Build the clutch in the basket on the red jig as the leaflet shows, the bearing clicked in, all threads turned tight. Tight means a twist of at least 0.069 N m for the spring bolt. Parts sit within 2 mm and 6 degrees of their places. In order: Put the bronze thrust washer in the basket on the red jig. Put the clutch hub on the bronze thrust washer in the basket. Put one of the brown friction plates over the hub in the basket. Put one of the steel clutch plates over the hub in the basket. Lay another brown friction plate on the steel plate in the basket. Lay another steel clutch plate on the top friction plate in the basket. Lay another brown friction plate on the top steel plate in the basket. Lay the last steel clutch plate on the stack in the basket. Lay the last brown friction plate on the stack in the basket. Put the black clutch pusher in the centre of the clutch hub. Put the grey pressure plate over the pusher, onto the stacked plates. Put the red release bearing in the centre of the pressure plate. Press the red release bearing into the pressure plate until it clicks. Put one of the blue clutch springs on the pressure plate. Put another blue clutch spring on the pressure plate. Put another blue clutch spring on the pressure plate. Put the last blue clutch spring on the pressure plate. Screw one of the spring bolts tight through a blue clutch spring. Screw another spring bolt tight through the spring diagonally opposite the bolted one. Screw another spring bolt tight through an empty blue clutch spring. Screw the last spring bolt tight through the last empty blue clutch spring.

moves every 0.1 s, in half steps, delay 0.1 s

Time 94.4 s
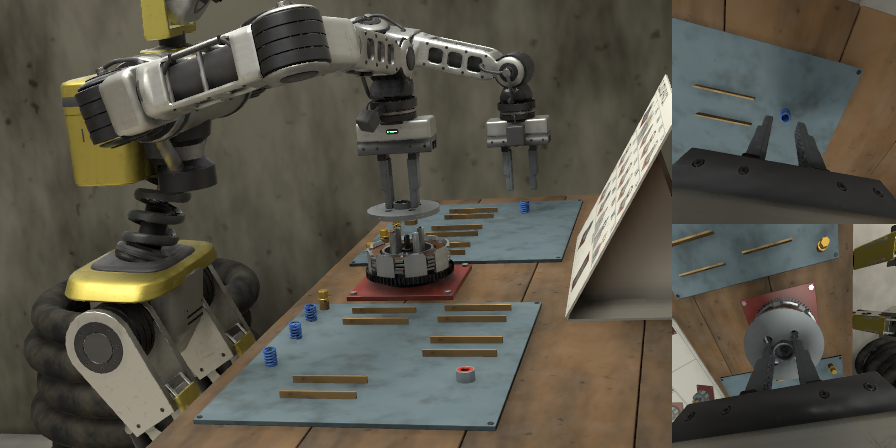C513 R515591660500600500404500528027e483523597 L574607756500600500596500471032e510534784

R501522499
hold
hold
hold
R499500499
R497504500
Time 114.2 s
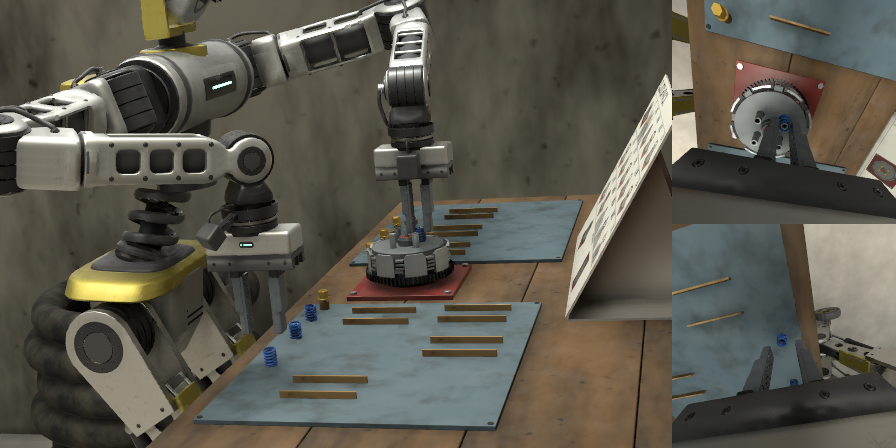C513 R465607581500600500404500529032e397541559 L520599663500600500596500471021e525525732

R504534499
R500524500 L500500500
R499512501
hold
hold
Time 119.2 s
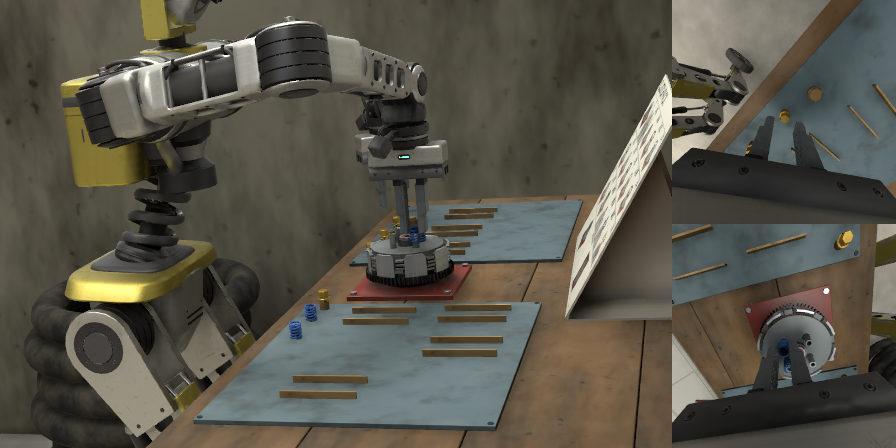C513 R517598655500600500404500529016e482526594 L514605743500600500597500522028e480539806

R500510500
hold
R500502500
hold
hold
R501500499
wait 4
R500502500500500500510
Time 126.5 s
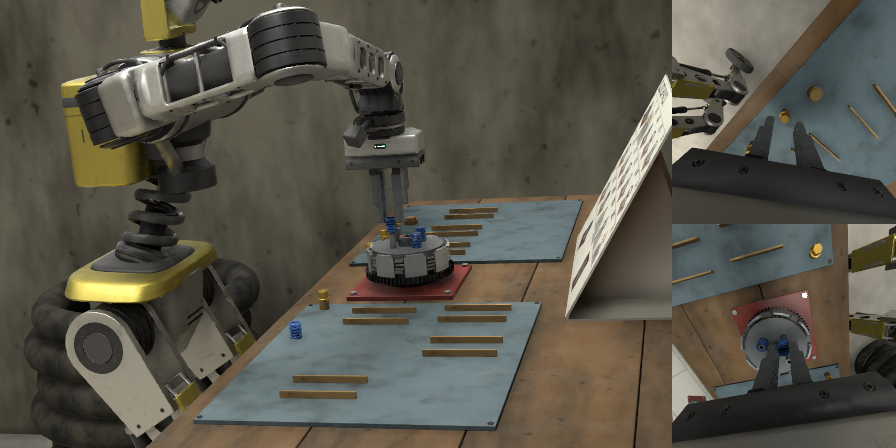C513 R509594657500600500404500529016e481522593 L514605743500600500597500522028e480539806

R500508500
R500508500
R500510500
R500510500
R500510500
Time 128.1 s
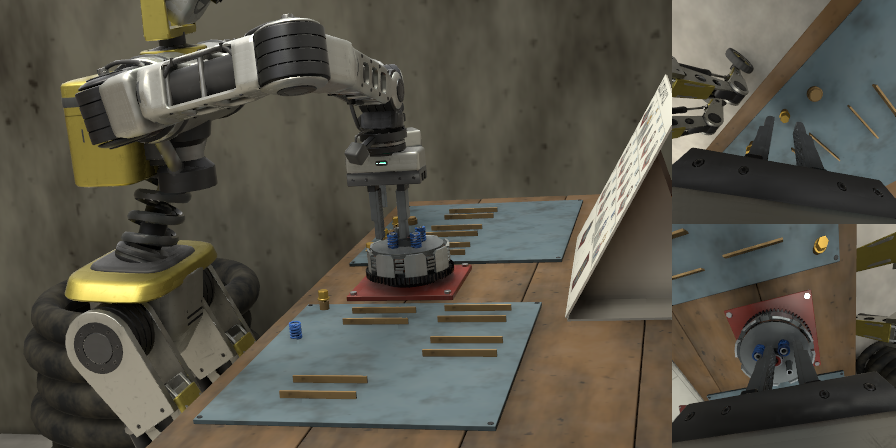C513 R509600657500600500404500529024e482525594 L514605743500600500597500522028e480539806

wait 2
R500496500
R500482500
R497468494
R480472472
R462486447500500500508
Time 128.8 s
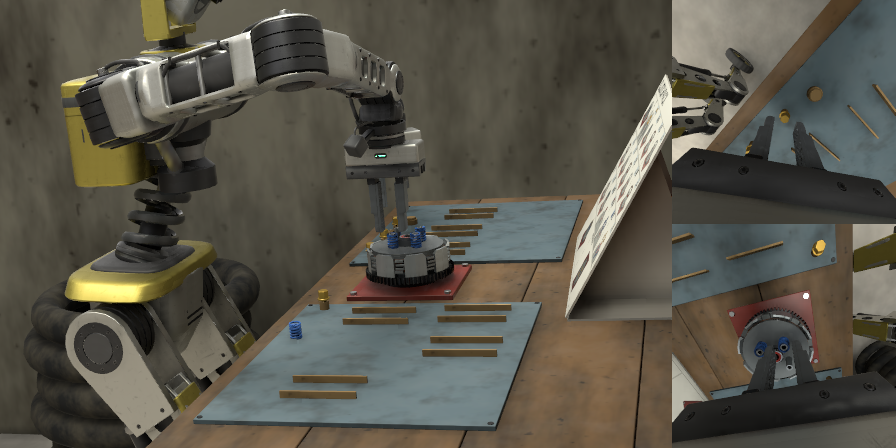C513 R508595656500600500404500529024e479522591 L514606743500600500597500522028e480539806

R451502430
R445514425e439498430
R444518423
R444518423
R442518422
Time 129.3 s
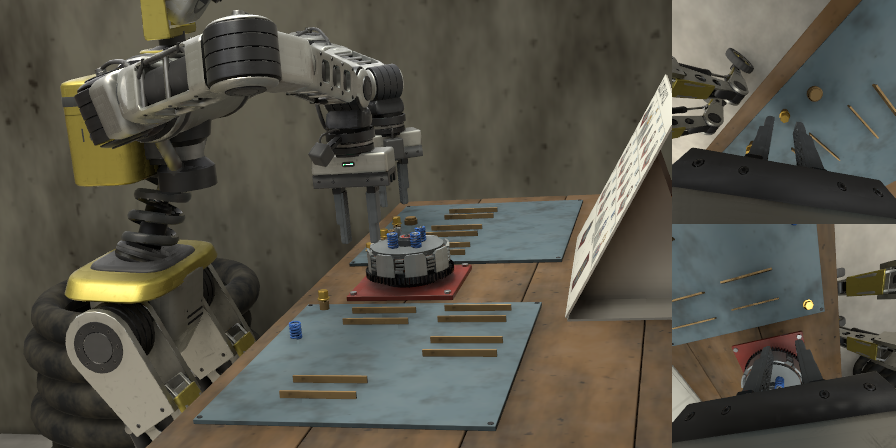C513 R494597637500600500404500529032e462523572 L514605743500600500597500522028e480539806

R444518420
R445518422
R444518423e396518458
R445518425
R451518430
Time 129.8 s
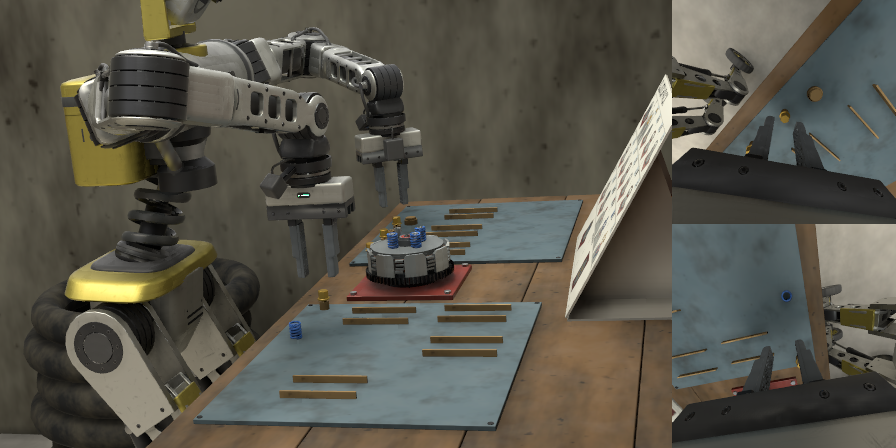C513 R478602615500600500404500529032e433529558 L514606743500600500597500522028e480539806

R465522450
R480524475
R494516492
hold
hold
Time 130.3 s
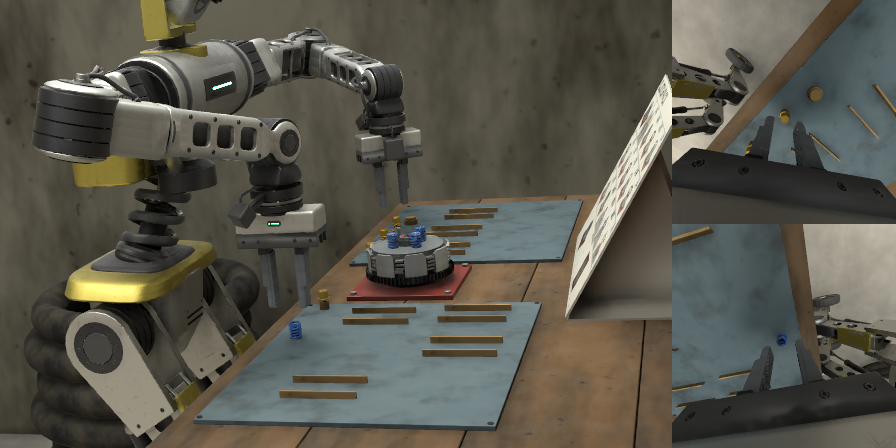C513 R472607606500600500404500529032e422533557 L514605743500600500597500522028e480539806

R500500500
R500502500
R503518500
R504534499
R504532499
R503522500
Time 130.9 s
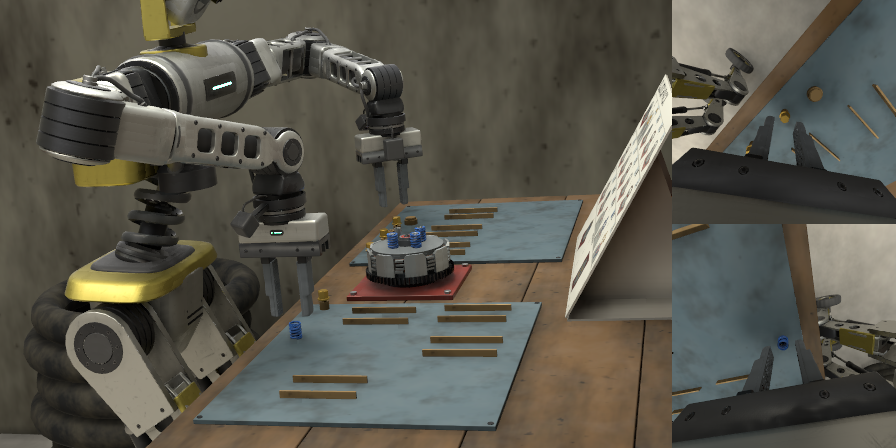C513 R472612606500600500404500529032e425535557 L514605743500600500597500522028e480539806

R500512500
hold
hold
R500500500500500500479
hold
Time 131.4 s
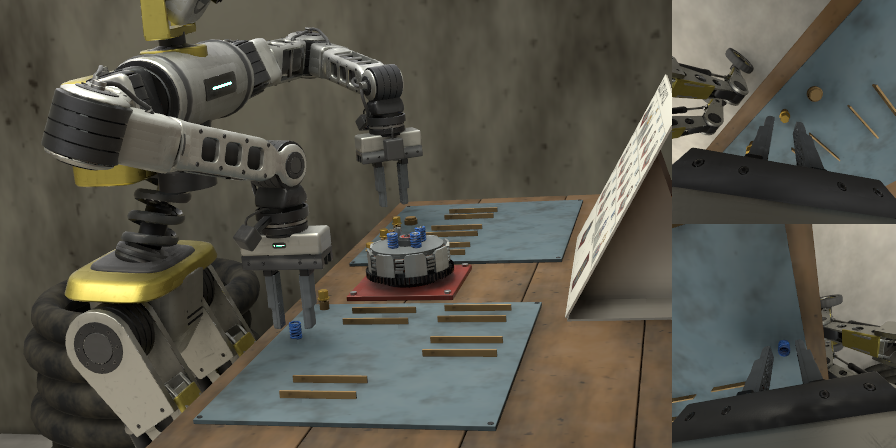C513 R472614605500600500404500529032e425535557 L514605743500600500597500522028e480539806

hold
hold
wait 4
R501480501
R503460506
R517456528
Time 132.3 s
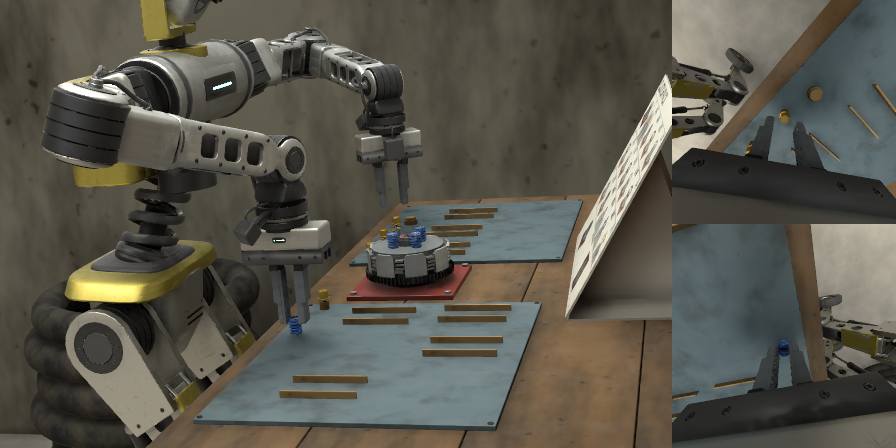C513 R473610606500600500404500529016e424534557 L514605743500600500597500522028e480539806

R533458552
R548464569
R552470578
R552472581e607470545
R554472583e600470555
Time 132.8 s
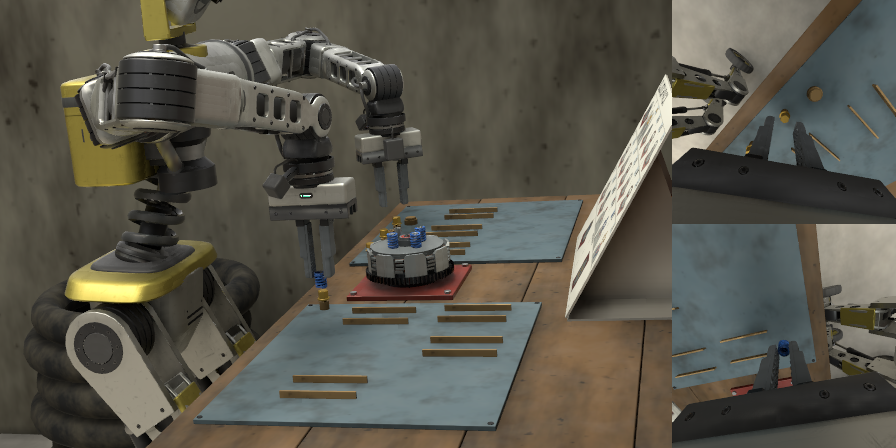C513 R485600625500600500404500529016e450526564 L514605743500600500597500522028e480539806

R554472583e590474559
R554472583
R554472583
R552472581
R552472581
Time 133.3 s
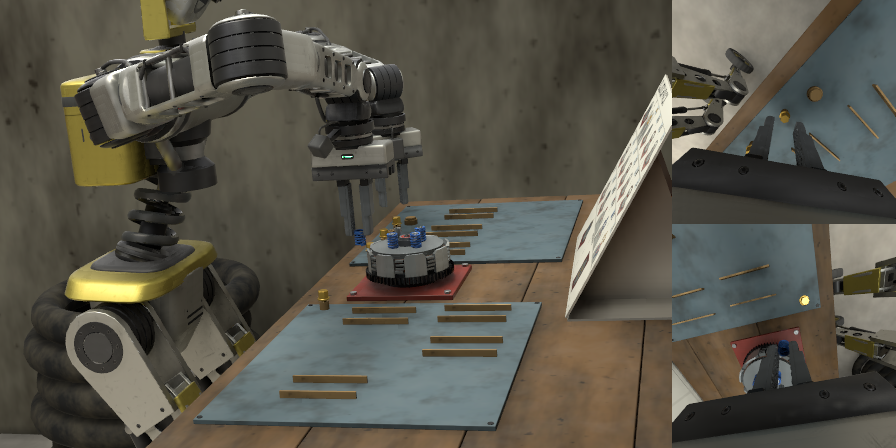C513 R500592648500600500404500529016e473521583 L514605743500600500597500522028e480539806

R552474581
R549482576
R542494563e535496564
R525514538
R509530511
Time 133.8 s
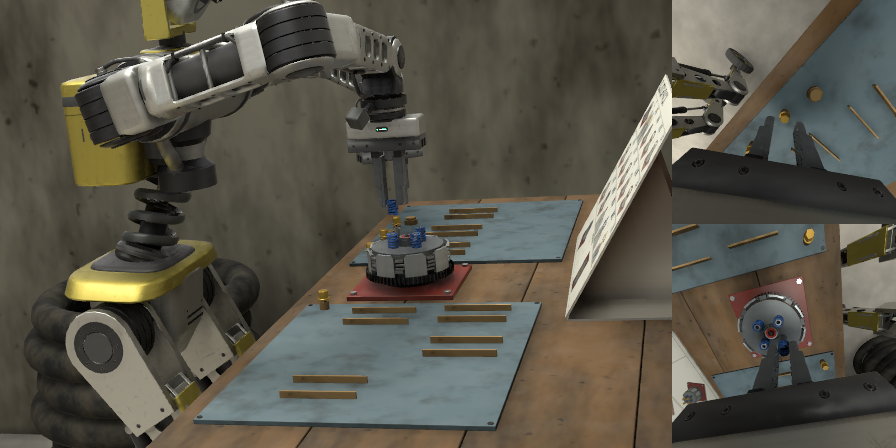C513 R512590666500600500404500529016e484520601 L514606743500600500597500522028e480539806

R501524501
hold
hold
hold
R500500497
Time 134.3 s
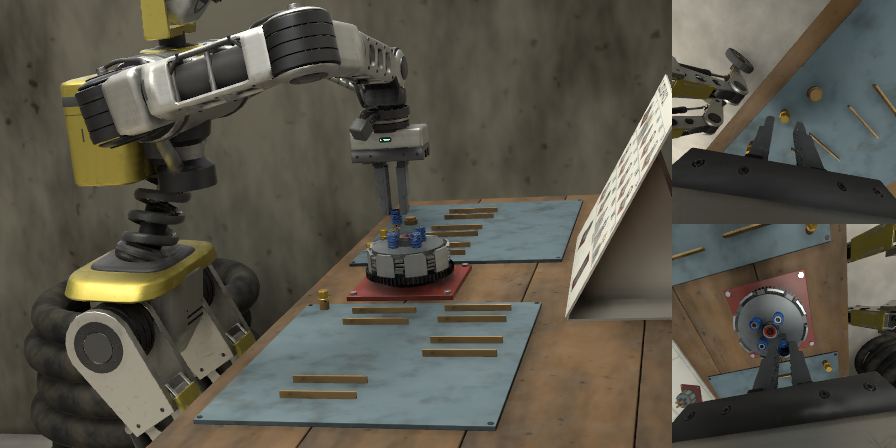C513 R512593666500600500404500529016e485522601 L514605743500600500597500522028e480539806

R499502499
R500506500
R500510500
R500510500
R500508500
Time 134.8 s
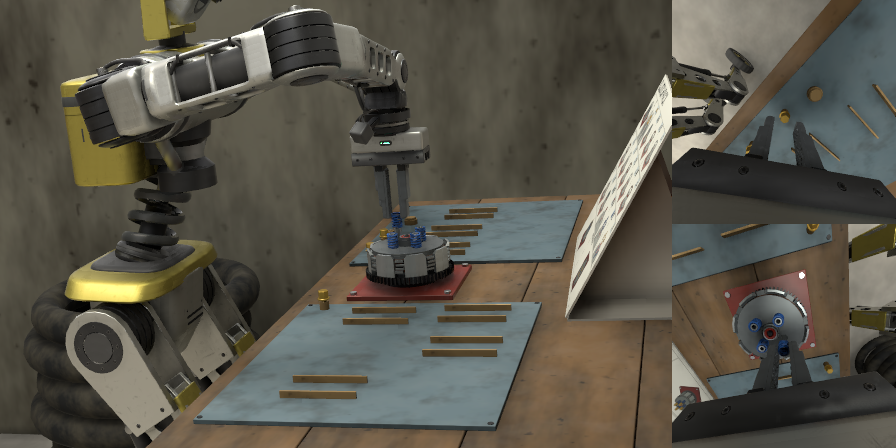C513 R512594666500600500404500529016e485523601 L514605743500600500597500522028e480539806

R500508500
R500510500
R500510500
R500510500
R500510500
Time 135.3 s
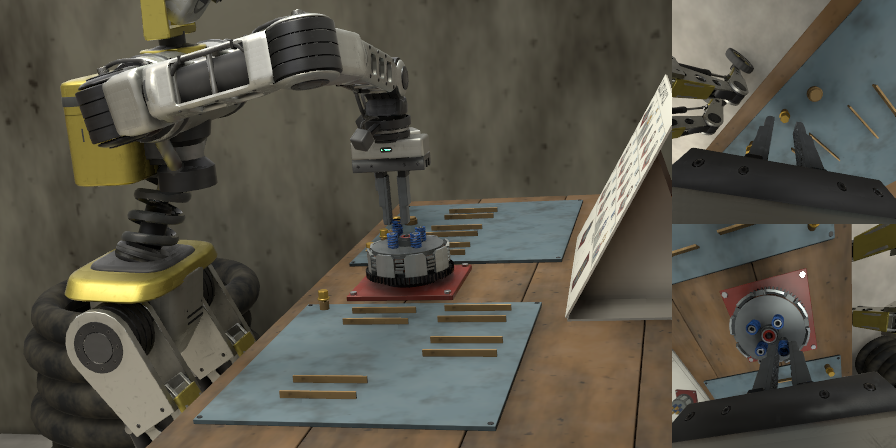C513 R512597666500600500404500529016e485524601 L514605743500600500597500522028e480539806

R500510500
R500508500
R500508500
R500508500
R501506501
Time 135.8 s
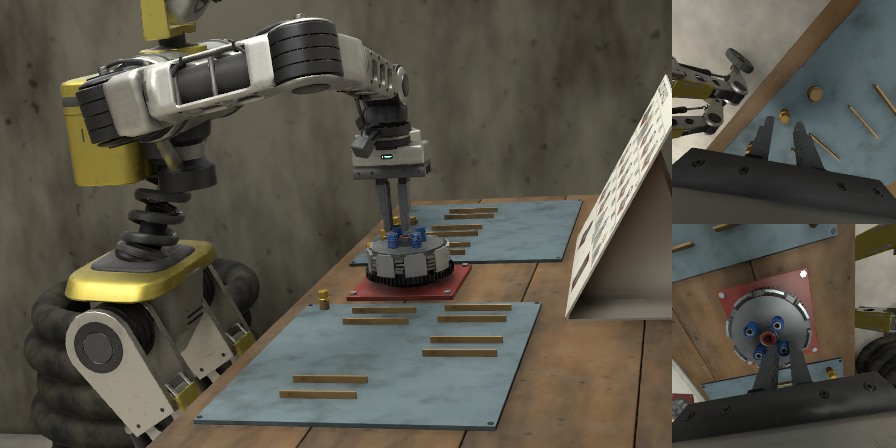C513 R512599666500600500404500529016e486526601 L514605743500600500597500522028e480539806

hold
hold
hold
R500500500500500500510 L503512497
R500500500500500500508 L504524496500498500500
L504526499
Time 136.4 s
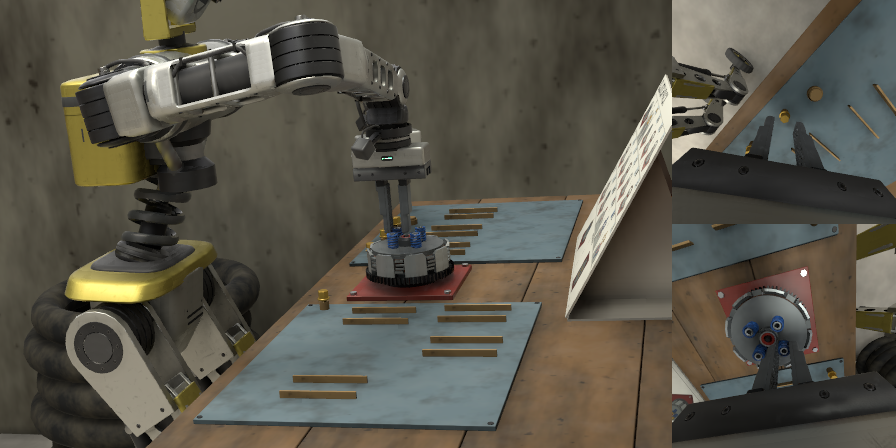C513 R512600666500600500404500529026e486526601 L514607743500600500597500523028e482539805

L500524500
L500520500
L500516500
hold
hold
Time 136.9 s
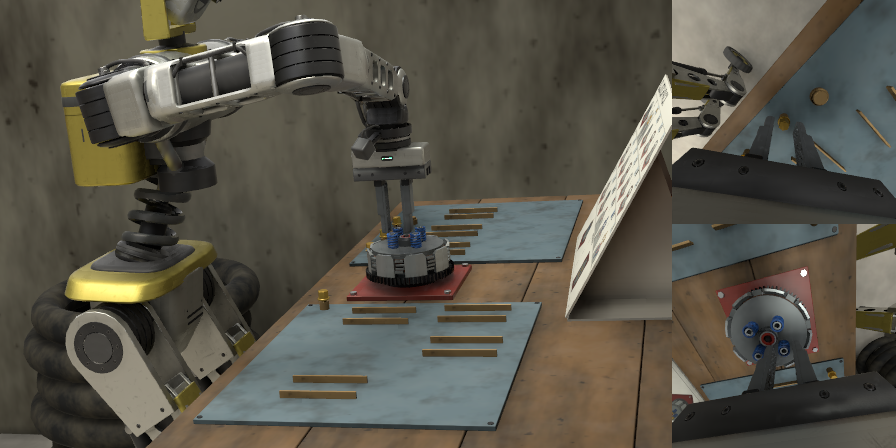C513 R512600666500600500404500529024e486526601 L515613743500600500597500523028e483539805

hold
L500500500500500500480
hold
hold
hold
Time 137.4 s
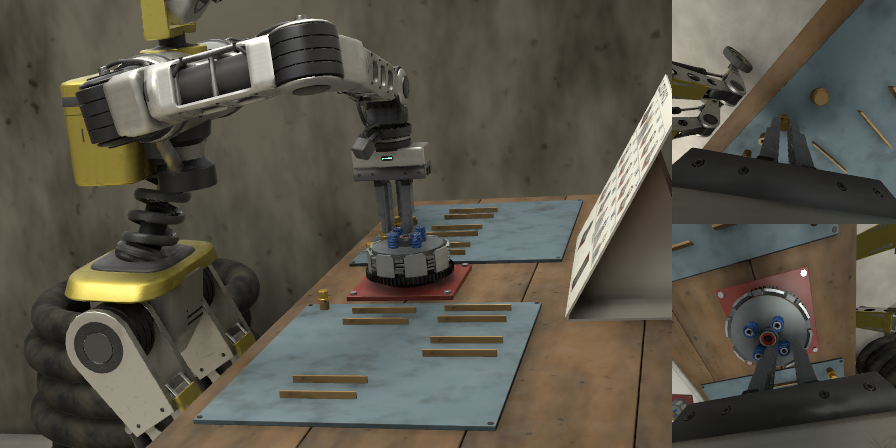C513 R512600666500600500404500529024e486526601 L515613743500600500597500523012e483539805

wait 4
R499480499 L500478500
R496464493500498500500 L501456496
R478470468500492500500 L501448473500496500500
R458488440500484500504 L502452446499494501500
R449504423500480500500 L506462419500492500500
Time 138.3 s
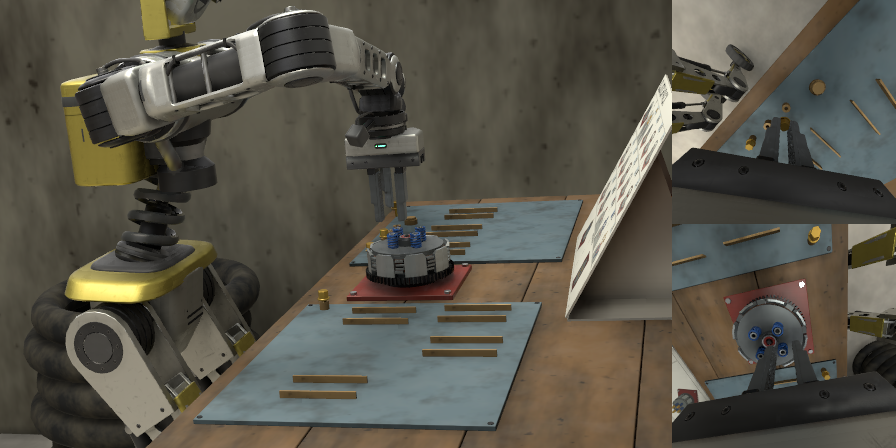C513 R507594659500600500403500523024e481522593 L515603737500600500597500526012e487536802

R445512416500478500500 L507474401500490500500e598468433
R443514415499478501500 L508480394500488500500e599470415
R442514416499478501500e428504428 L507480392499488501500e590468407
R442516416499478501500e421506429 L507478392499488499500e576470401
R442516416500478500500e411512434 L507480392499488499500e565474399
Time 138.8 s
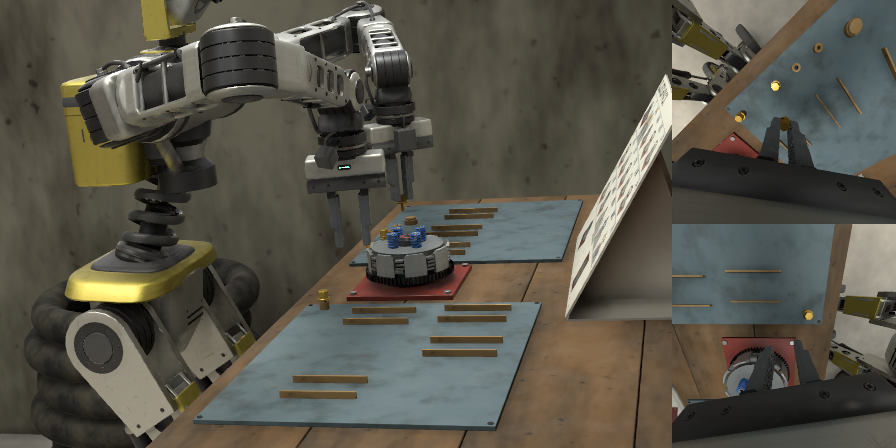C513 R491598636500600500400500502028e462524572 L517596708500600500593500536012e513527778

R442516416500478500500e401516438 L508480394500488500500e552478397
R443514415499478501500e392520445 L508480394499488501500e542480396
R445514416499478501500e386526454 L507478392499490499500
R449516423499478501500e391526466 L505478394499490499500
R462522447499486501500 L505482397499488499500
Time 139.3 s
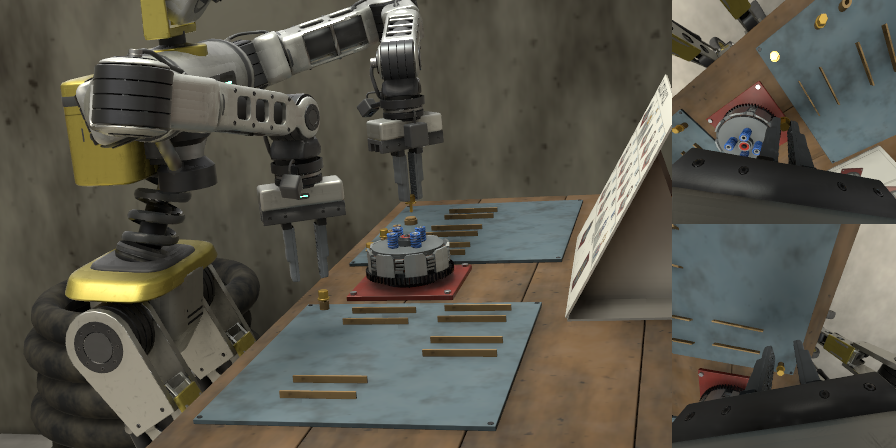C513 R476602613500600500402500481028e432530558 L519590678500600501589500546012e524521749

R478526471500492500500 L508486405499488499500
R493516487 L507504435
R499506496 L502518466499498501500
R501500501 L501516487
hold
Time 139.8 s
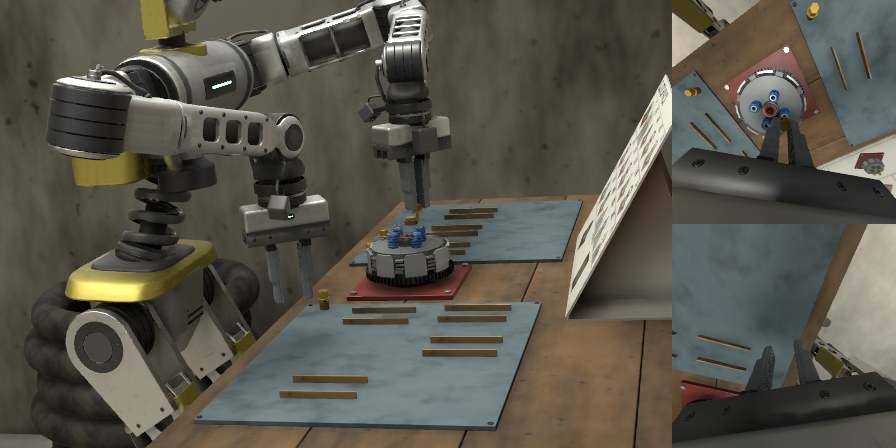C513 R473606609500600500403500477028e426533557 L520591663500600500586500551012e525523734

hold
hold
L500502503
L501504501
L501506501
L500508500
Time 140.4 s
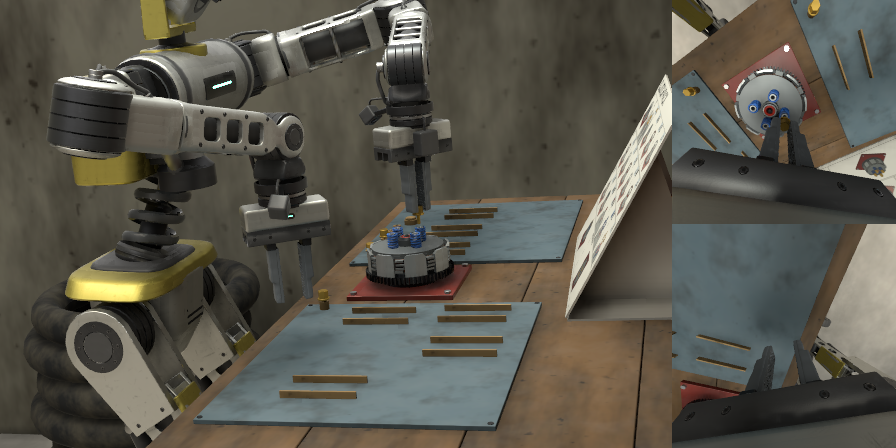C513 R473606609500600500403500477028e426533557 L520592663500600500586500551012e525523734

L500510500
L500512500
L500512500
L500510500
L500508500
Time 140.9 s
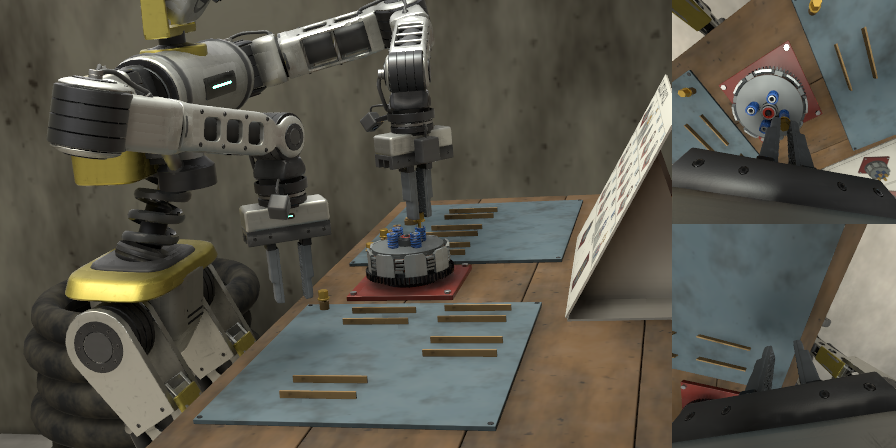C513 R473606609500600500403500477028e426533557 L520595663500600500586500551012e525525733

hold
hold
L500502500500548500500
L500502500500596500500
L500502500500614500500
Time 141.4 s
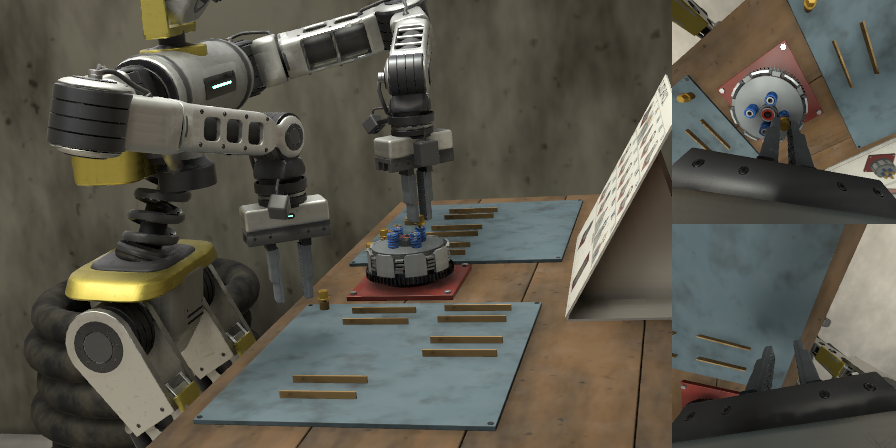C513 R473606609500600500403500477028e426533557 L520595663500600500596500528012e525526733

L500502500500616500500
L501502501500616500500e500502500
L501502501500614500500
L503502500500614500500
L503502500500616500500
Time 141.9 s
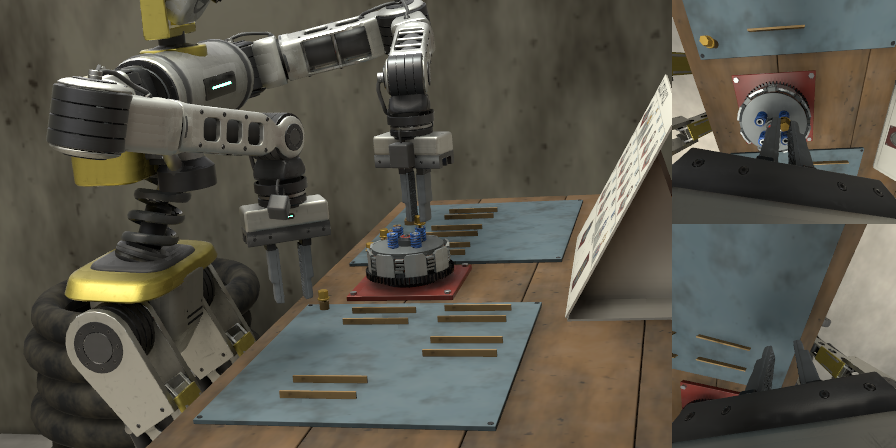C513 R473606609500600500403500477028e426533557 L520595663500600500570500428012e526528734

L503502500499616499500
L503502500499616499500
L504502499500616500500
L504502499500616500500
L503502497499616499500e500502500
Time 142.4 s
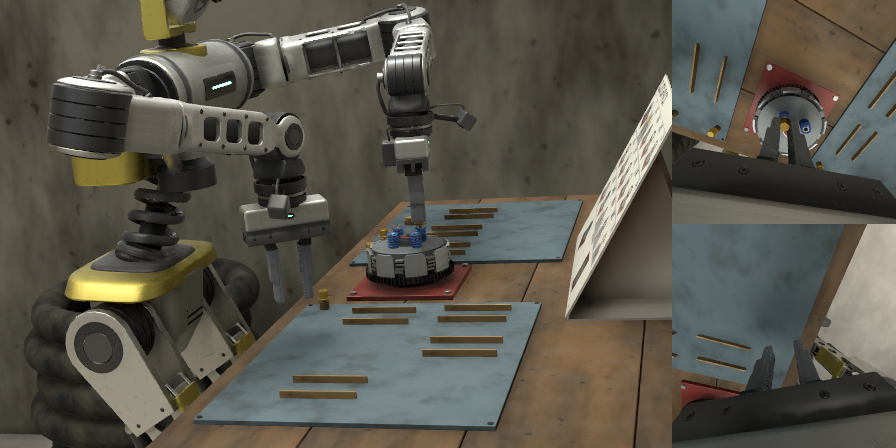C513 R473605609500600500403500477028e426533557 L520595663499600501468500405012e526531734

L501502499499614499500
L501502499500614500500
L501502499500608500500
L500502497500568500500
L500502497500524500500
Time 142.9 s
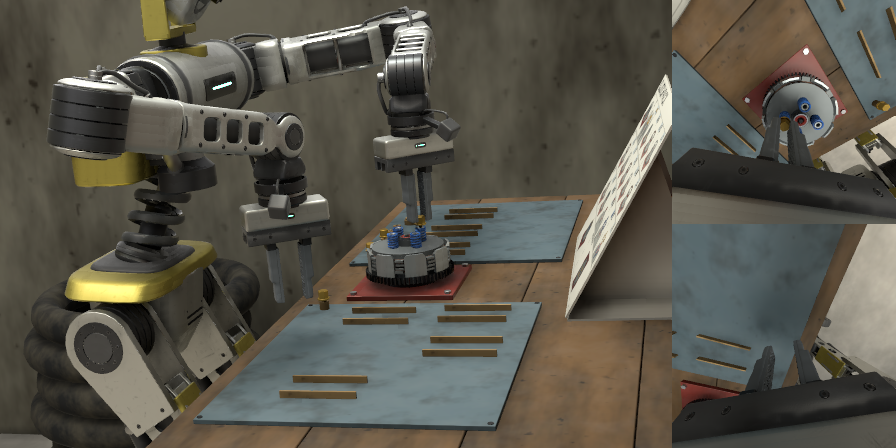C513 R473605609500600500403500477028e426533557 L520595663500600500403500477012e526532734

hold
hold
L500500500
hold
hold
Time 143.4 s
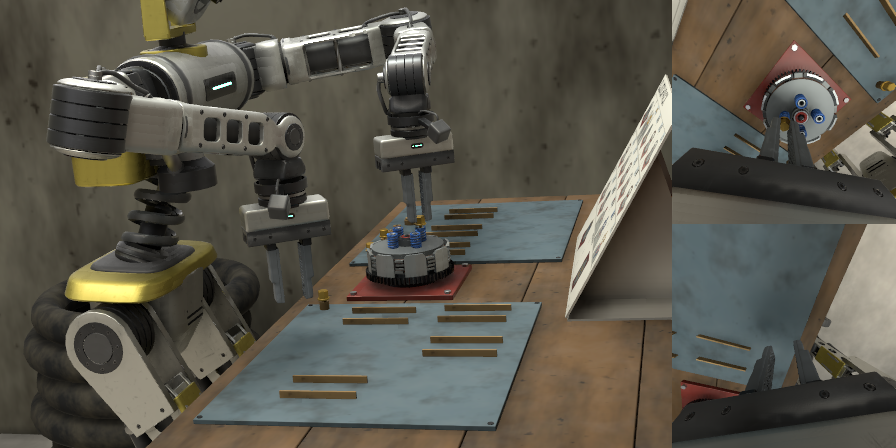C513 R473605609500600500403500477028e426533557 L520595663500600500402500482012e526532735

hold
L501500499500500500510
L501500499500500500509
L500500500
hold
L500500500500482500500
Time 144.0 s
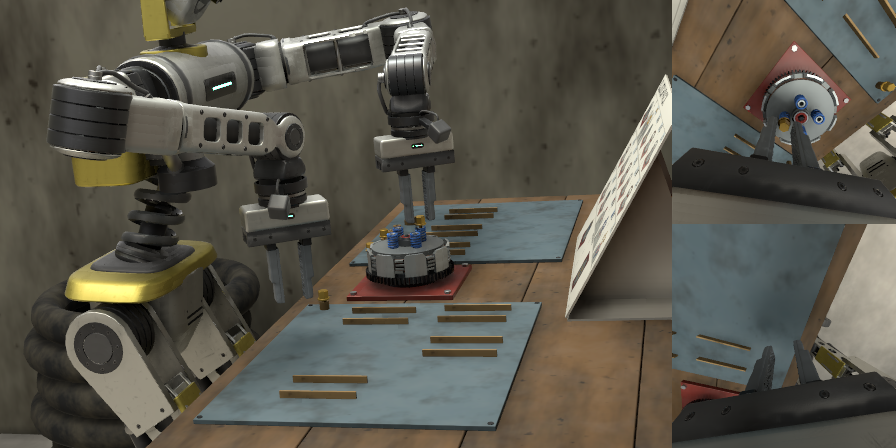C513 R473605609500600500403500477028e426533557 L520595663500600500402500482021e526532735

L500502497500438500500
L500502497500402500500
L500500500500388500500
L500500500500386500500
L500500500500386500500e499488499
